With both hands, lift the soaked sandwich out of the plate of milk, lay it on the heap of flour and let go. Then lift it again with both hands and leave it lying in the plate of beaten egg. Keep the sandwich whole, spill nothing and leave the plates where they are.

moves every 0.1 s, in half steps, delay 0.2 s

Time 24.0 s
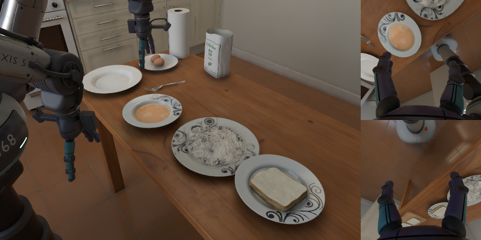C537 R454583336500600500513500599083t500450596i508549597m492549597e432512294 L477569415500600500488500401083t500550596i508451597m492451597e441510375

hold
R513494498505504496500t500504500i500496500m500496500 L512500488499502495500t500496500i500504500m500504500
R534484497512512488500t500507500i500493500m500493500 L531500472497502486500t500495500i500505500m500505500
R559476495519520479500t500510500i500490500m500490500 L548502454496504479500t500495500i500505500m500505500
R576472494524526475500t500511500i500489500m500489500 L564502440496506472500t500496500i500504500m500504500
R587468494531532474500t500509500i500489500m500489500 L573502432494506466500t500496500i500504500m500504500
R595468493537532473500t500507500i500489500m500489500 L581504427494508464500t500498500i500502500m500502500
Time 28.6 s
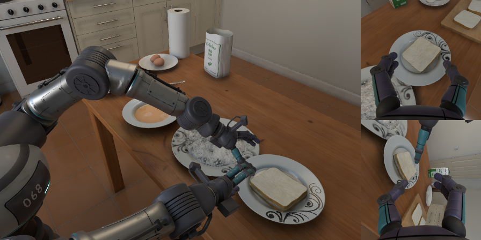C537 R529601332571536561538408510040t500474596i508525597m492525597e452575277 L541607357580557484474510404070t500541596i508460597m492460597e456560368

R499534502e500536500 L500536500e500538500
R498534499e500538500 L498536499e498538499
R498532499e498536499 L498530499e495538492
R500522500e497528501 L500520500e494530490
R500510500e499514502 L499510502e497516493
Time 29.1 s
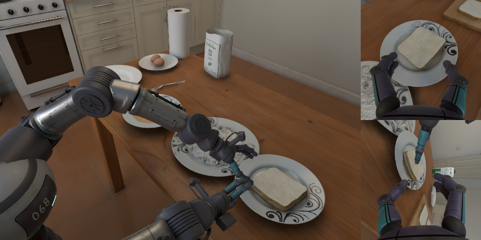C537 R529611332570536561538408510040t500474596i508525597m492525597e452586277 L541618357580558484474510404070t500541596i508460597m492460597e456571367

Le500504500
hold
hold
hold
R499506502 L507512500
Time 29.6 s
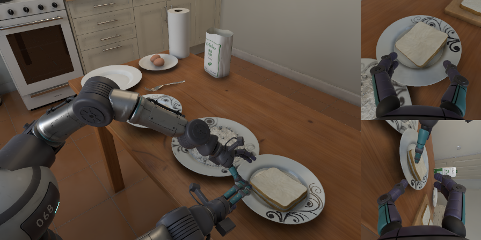C537 R529613332571536561538408510040t500474596i508525597m492525597e452588277 L541620357580557484474510404070t500541596i508460597m492460597e455573366

R498510503 L514524499500498500500
R500512504500498500500 L521530501
R501510503 L522532499501498498500
R499506502 L522528499
L520520498
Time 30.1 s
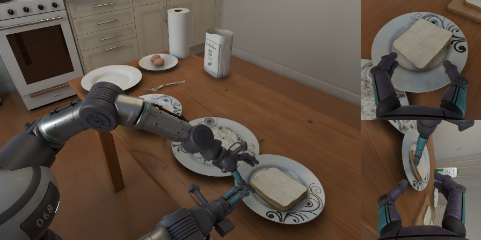C537 R529615333570536562538408510040t500474596i508525597m492525597e453589277 L544625357580557485475510404070t500541596i508460597m492460597e459579366

R500500500 L518516497
L514512497
hold
hold
hold
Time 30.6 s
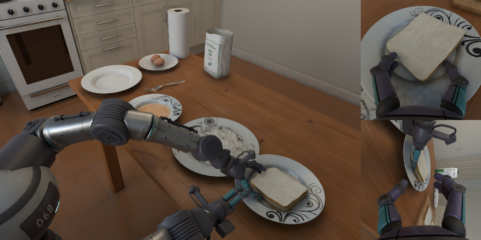C537 R529616333570536562538408511040t500474596i508525597m492525597e453589277 L549630357581557485475510404070t500541596i508460597m492460597e462586364

L502500501
Lt500498500i500502500m500502500
L499500502t500494500i500505500m500505500
L501502503499500502500t500491500i500509500m500509500
L501502505t500489500i500511500m500511500
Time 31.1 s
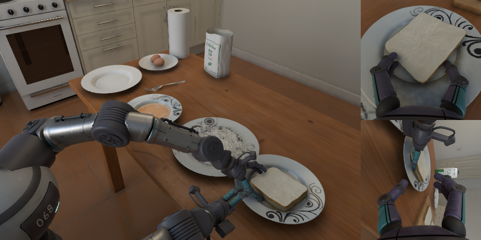C537 R529616333570536562538408511040t500474596i508525597m492525597e453589277 L549630357581557485476510404065t500538596i508462597m492462597e462586364

Li500512500m500512500
L501500505t500493500i500512500m500512500
L501498505t500493500i500512500m500512500
L501498505t500492500i500511500m500512500
L500498507t500490500i500505500m500512500
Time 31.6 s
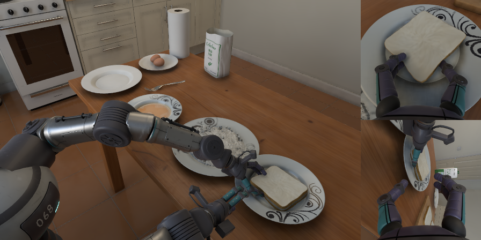C537 R529616333570536562538408511040t500474596i508525597m492525597e453589277 L550630358580558485475510404047t500533596i508477597m492472597e463587365

Lt500502500i500505500
L500500504t500495500i500503499m500503499
L501500503t500490499i500507498m500507498
Lt500486499i500507498m500507498
hold
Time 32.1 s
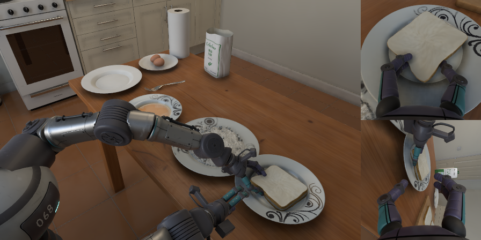C537 R529616333570536562538408511040t500474596i508525597m492525597e453589277 L550630359580558485475510404042t500533596i508483596m492475597e463587365

Lt500490499m500508499
L500502500t500491499i500504500m500509499
Lt500491499
Lt500491499i500504500
Lt500491498i500504499m500509498
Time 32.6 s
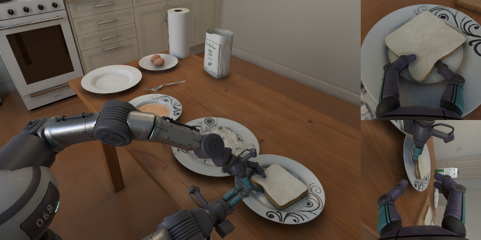C537 R529616333570536562538408511040t500474596i508525597m492525597e453589277 L550631359580558485475510404031t500526596i508489596m492478597e463587365

Lt500491498m500509498
Lt500491498i500503499m500510498
Li500503499
Lt500491499
hold
L497498501m500509498
R499500502 L491492504i500502500m500510498
L482486503497500498500t500492498
R501502503 L472478504495500497500i500502500
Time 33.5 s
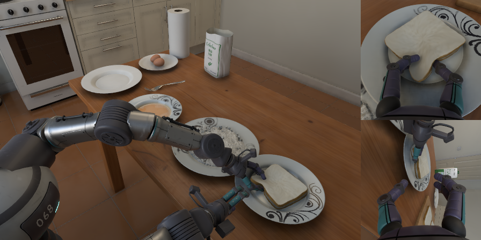C537 R529616333570536562538408510040t500474596i508525597m492525597e453589277 L549630359580558485476510404025t500522596i508493595m492480597e463585366

R501502505500502500500 L460470504495500497500t500492498i500502500m500510498
R501502505 L457466502493500496500t500492498
R500502507500504500500 L458464501493502496500t500492498i500502499
R503506511502506501500 L458462501493502496500m500510498
R503508514502508501500 L458464501493502496500
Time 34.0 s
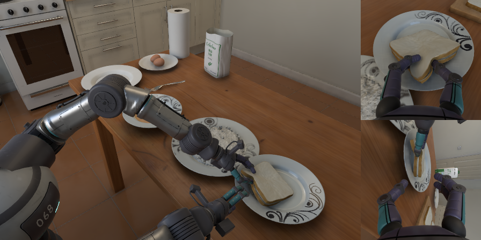C537 R529617334571536561538408510040t500474596i508525597m492525597e453589279 L540623360582554483476505403021t500521596i508495595m492481597e457574385

R504508516500510500500 L460468502492502498500t500493499i500501500
R508508518500508500500 L464472502494502499500i500501500
R512508519500506500500 L477482500497502498500t500493498
R514508520 L490490501498500499500t500494499
R522506522 Lt500496499i500499501m500507498
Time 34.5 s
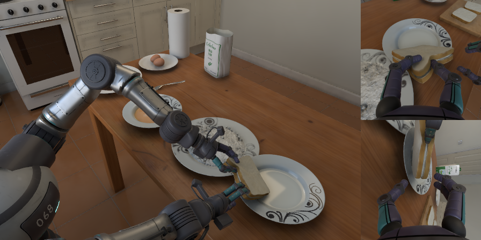C537 R531619339575536556539408507040t500474596i508525597m492525597e453589288 L530615360583551478474501403018t500519596i508496594m492483597e451569396

R528504524 Lt500498500m500506499
R529504522 Li500498502
R523504516 Lt500499500i500498501m500505499
R513502505
R504500500
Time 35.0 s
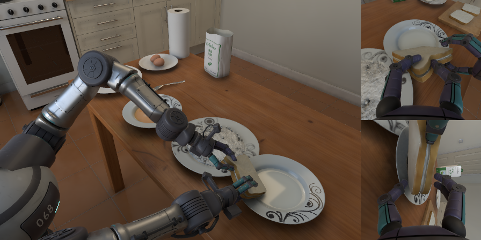C537 R537621345575536555539408506040t500474596i508525597m492525597e455601298 L529614360583551478474500403021t500520596i508495596m492482597e450569396

Lm500505499
Lt500498499i500499500
Rt500502500i500498500m500498500
R497498505t500505500i500495500m500495500
R494496510t500509500i500491500m500491500 Lt500494499i500502500m500507499
R493496512t500511500i500489500m500489500 Lt500491498i500504499m500509498
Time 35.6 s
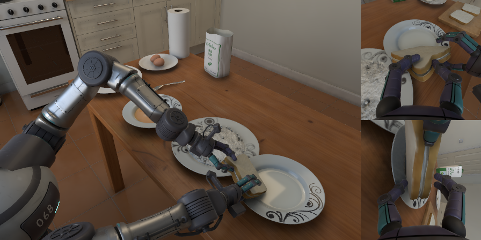C537 R539621345575536555539408506039t500474596i508525597m492525597e455602300 L529614360583551478474500403023t500522596i508493596m492482597e450569396

R495496509t500503500i500498500m500498500 Lm500510498
R497498505t500508498i500494499m500494499 Lm500509498
Rt500503500i500498500m500498500 Lt500496499i500501500m500508498
Ri500499500m500499500 Lt500497499i500499500m500507498
R498498499t500505498i500496499m500497499 Lt500498500i500498501m500506499
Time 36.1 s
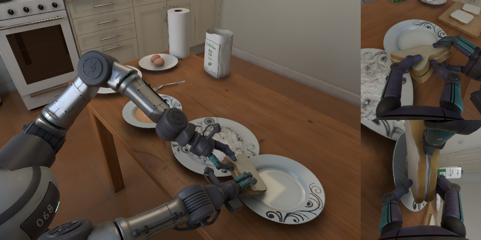C537 R537621347575536555539408506022t500483596i508517597m492516596e455601300 L529614360583551478474500403017t500518596i508497595m492483598e450569396

R497496501499500497500t500509497i500493498m500494498 L497498501499500497500t500499500
R496492502500500493500 L496494502499500495500i500498501
R495482504500500488500m500495499 L492488505499500490500m500506499
R493472508499500483500 L490480506499500483500
R492468509499500478500 L488476509497500477500
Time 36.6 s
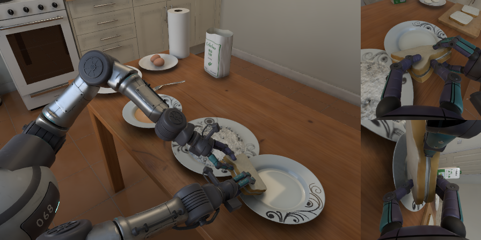C537 R537619348577533555536407507016t500486595i508513596m492513596e455598298 L529613361585548477474500403020t500520596i508495596m492482598e450570399

R492466509499500478500t500506498 L488476509497500477500t500499500i500499500m500506498
R490470508498500480500 L490478508498500480500
R492476505498500485500 L491480507500500484500
R496486502498500492500t500506498 L495488504501500491500m500505499
L498496499499500497500
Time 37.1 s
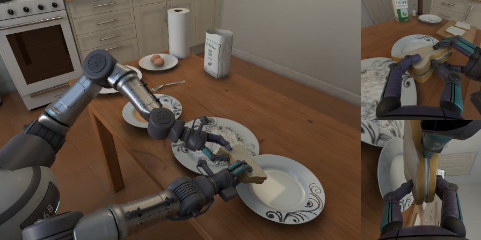C537 R535611350582520554518402508014t500486595i508512596m492512596e453591299 L526607363592531477474503403021t500521596i508494596m492482598e448575409

Rm500496499
Ri500496499 L500500500
R498500503 L498500503
R485500517t500506498 L488500516500502500500
R474498531501502498500 L476498532
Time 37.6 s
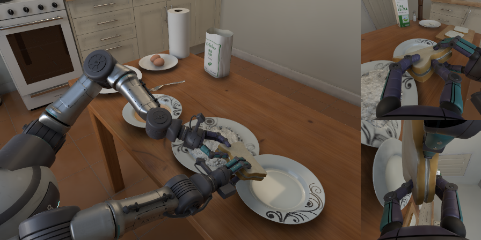C537 R534610351582518554516402509013t500487595i508512596m492511596e453590300 L525606364593528476474504403022t500521596i508494596m492482598e448575410

R465496544501504498500 L465498547500504500500
R458498552500506500500e476474541 L458500554500506500500
R453498556500506500500e486484520 L456500558
R453500556502504501500e494496510 L456500558500504500500
R455506552500504500500e500506507 L458504554
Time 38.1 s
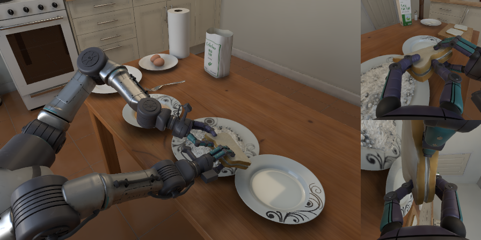C537 R523610364584517551516402508012t500487595i508511596m492511596e447583309 L514606378592528473471504404022t500521596i508494596m492482598e436578423

R459512550e507516504 L463510550500502500500e450562549
R464520546500502500500e511530502 L466518545
R465528544e517546503 L467530543500502500500
R470532535e518552501 L471536536
R482532522e513548501 L481536524e477594503
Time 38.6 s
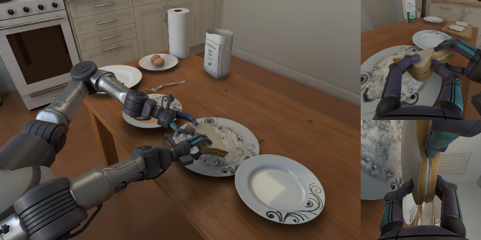C537 R513615376585518549516402507012t500488595i508511596m492511596e449590310 L505610390591528471469503405022t500521596i508494596m492482598e423604437

R492530509e509540501 L491532511e482536499
R496526502e507530500 L495526504e488514500
R497518501e505520499 L499518502
L500508500
hold
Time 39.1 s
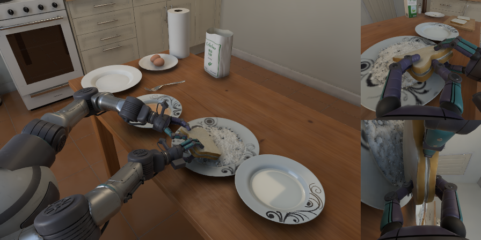C537 R511622379585518549516402507012t500488595i508511596m492511596e452600310 L502619393591528470468504405022t500521596i508494596m492482598e419618437

R500500500500502500500
hold
L500500500
hold
hold
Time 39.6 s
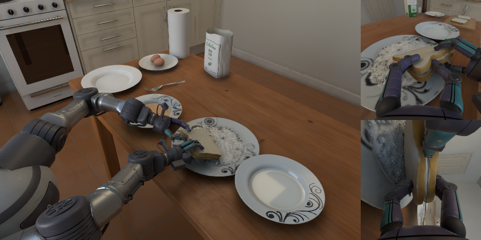C537 R511623379586518548516402507012t500488595i508511596m492511596e452600310 L502619393591528470468504405022t500521596i508494596m492482598e419618437

hold
hold
hold
Ri500497499
Rt500502499i500499500m500499500
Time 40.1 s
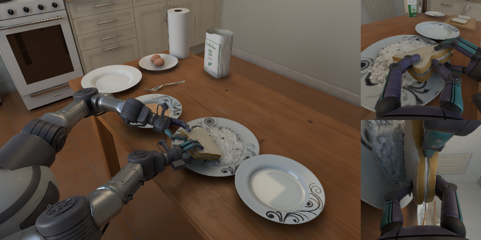C537 R511623379586518548516402507012t500488595i508511596m492511596e452600310 L502619393591528470468504405022t500521596i508494596m492482598e419618437

R498498499t500495501i500506501m500506501
Rt500489501i500511501m500512501 L500500500
Rt500488501i500512501m500512501
Rt500489500m500509500
Rt500494500
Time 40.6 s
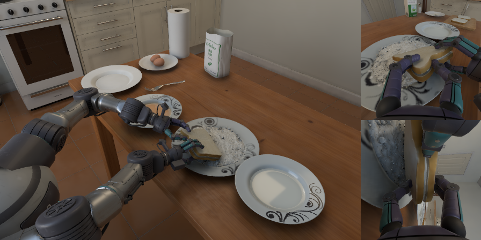C537 R511622379586518548516402507032t500478596i508521597m492521597e452600310 L502619393591528470468504405023t500522596i508494596m492482598e419618437

Rt500499500
hold
R498500499 Le499492502
R495498497 L500502500
R488498493 L502502501502504501500
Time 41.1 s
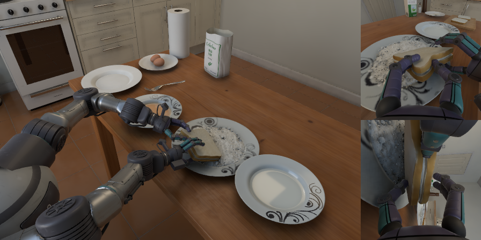C537 R510622379586518548516402507037t500475596i508524597m492524597e452600310 L502619393591528470468504405023t500522596i508494596m492482598e419617437

R479498488 L502502504502506501500
R466498480 L504502509501512503500e493490503
R454496472 L505504515501518505500
R455496473 L508506518503520507500
R466496480 L510508518503518507500
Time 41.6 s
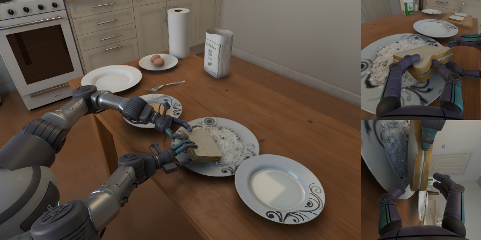C537 R503622375586518548516402507037t500475596i508524597m492524597e453596303 L503620395587531462459504409023t500522596i508494596m492482598e418615438

R478494487 L511516516507516509500
R488494493 L512526514507516511500
R493496496 L512530512507514511500
R495496497 L511528509507510511500
L509518505505506508500
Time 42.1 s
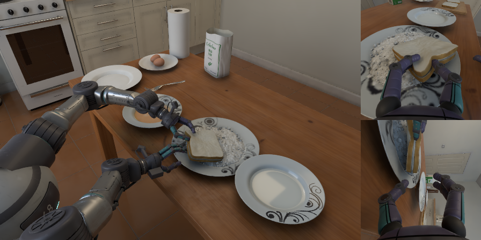C537 R497621371586518548516402507037t500475596i508524597m492524597e453593299 L506626399577541451445504417023t500522596i508494596m492483598e421611438

L503508502
L500502500
hold
hold
hold
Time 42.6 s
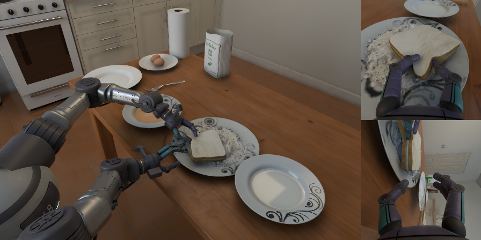C537 R497620371586518548516402507037t500475596i508524597m492524597e453592299 L507628400574544450443504418023t500522596i508494596m492483598e422609437

hold
hold
hold
hold
R500500500503498502500t500497500i500503500m500503500 Lt500498500i500498501m500503499
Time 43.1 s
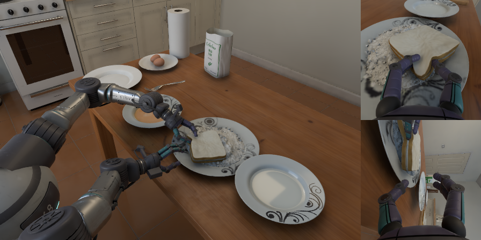C537 R497620371586518548516402507037t500475596i508524597m492524597e453592299 L507628400574544450443504418023t500522596i508494596m492483598e422609437

R502498501508498507500t500493500i500507500m500507500 Lt500502500i500489502m500497500
R502498501511498509500t500490500i500510500m500510500 Lt500507500i500480501m500490499
R503500499514498511500t500488500i500512500m500512500 Lt500508499i500479500m500488499
R504500500519498516500t500489500i500511500m500512500 Lt500507499m500490499
R506498501519496518500m500508500 Li500490498
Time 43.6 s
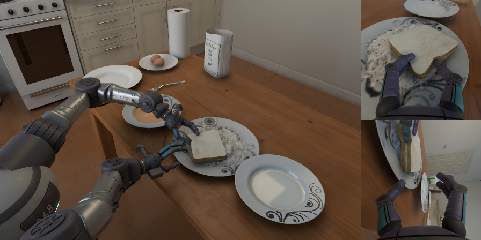C537 R497620371583520552524403498058t500465596i508534597m492534597e454594298 L507628400574544450443504418042t500528596i508476598m492474597e422609437

R507498500523496520500e507520483 Lt500502500i500495499m500498500
R507498500523496523500 Li500498500
R508500502524496526500
R508500502524496526500 Lt500499500
R509498501526496527500
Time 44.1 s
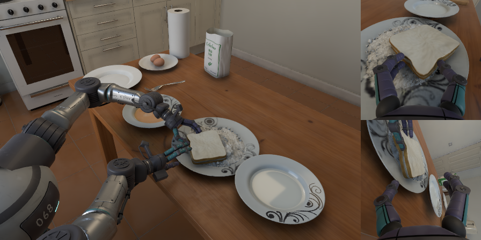C537 R499620372577524559543412481069t500459596i508540597m492540597e456598294 L507628400574544450443504418050t500531596i508470597m492470597e422609437

R509498501525498529500
R509500501526498531500 L497498501
R509500501529498538500 L493496503
R512500503531498546500e502512497 L488492509
R514500504534500553500e500504500 L479488516
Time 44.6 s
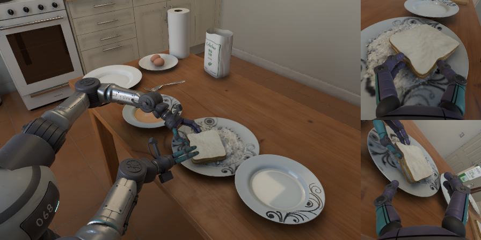C537 R502621373566531569570441460069t500459596i508540597m492540597e456601291 L506628400574544450443504418049t500531596i508470597m492470597e421610438

R515502502533502554500e499490506 L475484518
R513502501526502550500e498484511 L474482517
R509500501518500536500 L478482513
R503500502510500522500 L484484507504502498500
R502500501 L488486500515504490500
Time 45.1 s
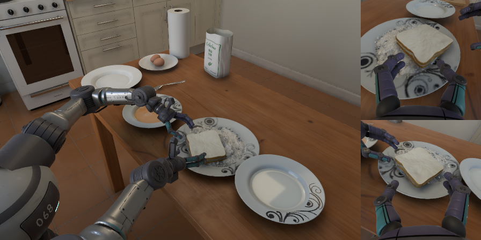C537 R505621373552538577585484451070t500459596i508540597m492540597e456599292 L501624404574544450443504418049t500531596i508470597m492470597e416617438

R500498500501500503500 L492486498529506482500
L493486496544512473500
R500500500 L492488493557514466500
L492488493568516464500
L493488491574516465500
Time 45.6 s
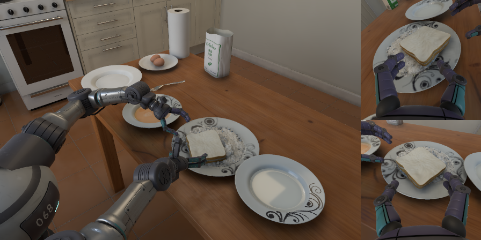C537 R505621374550539577586489450070t500459596i508540597m492540597e456599293 L498620404581544460442548435049t500531596i508470597m492470597e414619438

L494490490574516469500
L496490491569514474500
L497494493558512481500
L497494493543510486500
L498496496523504493500
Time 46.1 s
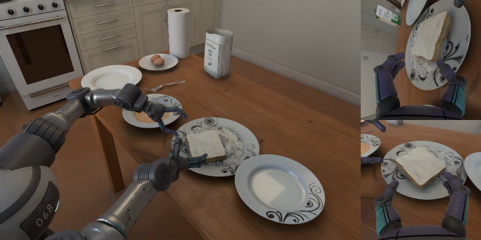C537 R505621374550539577586489450070t500459596i508540597m492540597e456599293 L497618402587543476454588487049t500531596i508470597m492470597e414618438

hold
hold
hold
hold
hold
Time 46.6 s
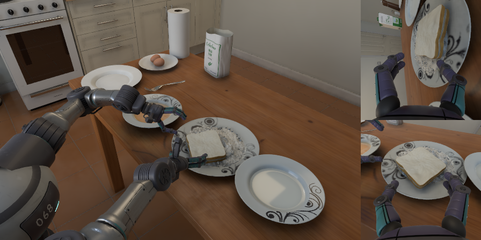C537 R505621374550539577586489450070t500459596i508540597m492540597e456599293 L497618402588542478455589493049t500531596i508470597m492470597e414617438

hold
hold
hold
hold
hold
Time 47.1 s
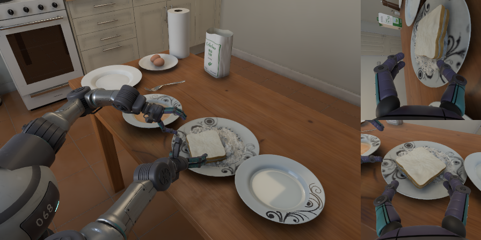C537 R505621374550539577586489450070t500459596i508540597m492540597e456599293 L497618402588542478455589493049t500531596i508470597m492470597e414617438

hold
hold
hold
hold
hold
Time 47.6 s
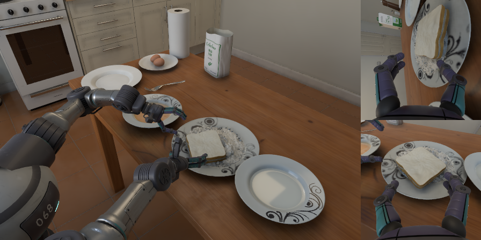C537 R505621374550539577586489450070t500459596i508540597m492540597e456599293 L497618402588542478455589493049t500531596i508470597m492470597e414617438

hold
hold
hold
hold
hold
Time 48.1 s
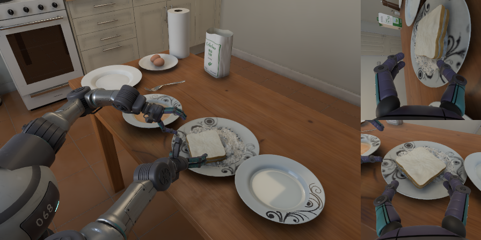C537 R505621374550539577586489450070t500459596i508540597m492540597e456599293 L497618402588542478455589493049t500531596i508470597m492470597e414617438

hold
hold
hold
hold
hold
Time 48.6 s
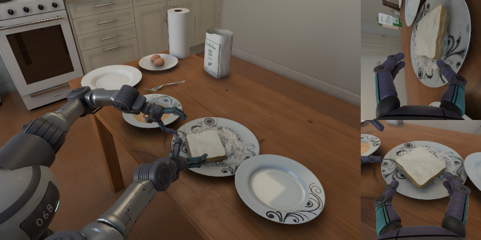C537 R505621374550539577586489450070t500459596i508540597m492540597e456599293 L497618402588542478455589493049t500531596i508470597m492470597e414617438

hold
hold
hold
hold
hold
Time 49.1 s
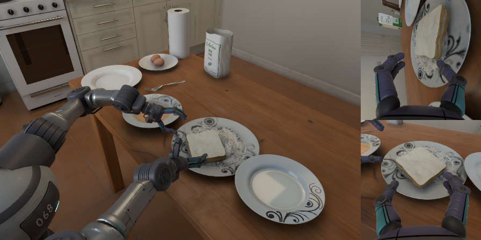C537 R505621374550539577586489450070t500459596i508540597m492540597e456599293 L497618402588542478455589493049t500531596i508470597m492470597e414617438

hold
hold
hold
hold
hold
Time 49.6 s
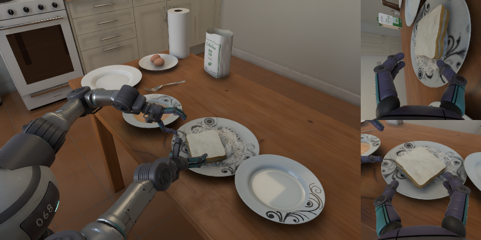C537 R505621374550539577586489450070t500459596i508540597m492540597e456599293 L497618402588542478455589493049t500531596i508470597m492470597e414617438

hold
hold
hold
hold
hold
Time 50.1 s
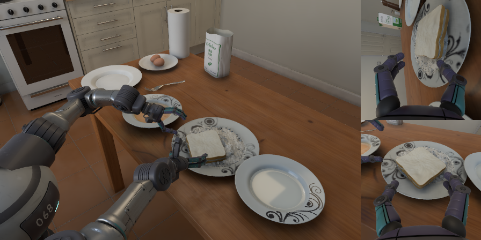C537 R505621374550539577586489450070t500459596i508540597m492540597e456599293 L497618402588542478455589493049t500531596i508470597m492470597e414617438

hold
hold
hold
hold
hold
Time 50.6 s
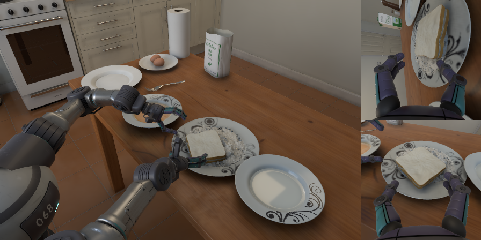C537 R505621374550539577586489450070t500459596i508540597m492540597e456599293 L497618402588542478455589493049t500531596i508470597m492470597e414617438

hold
hold
hold
hold
hold
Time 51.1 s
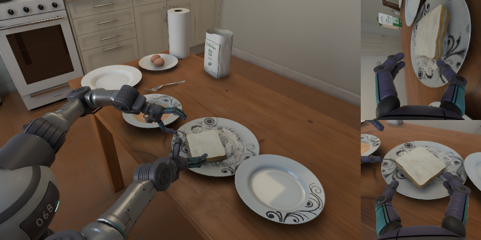C537 R505621374550539577586489450070t500459596i508540597m492540597e456599293 L497618402588542478455589493049t500531596i508470597m492470597e414617438

hold
hold
hold
hold
hold
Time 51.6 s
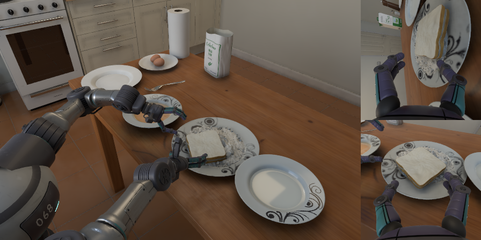C537 R505621374550539577586489450070t500459596i508540597m492540597e456599293 L497618402588542478455589493049t500531596i508470597m492470597e414617438

hold
hold
hold
hold
hold
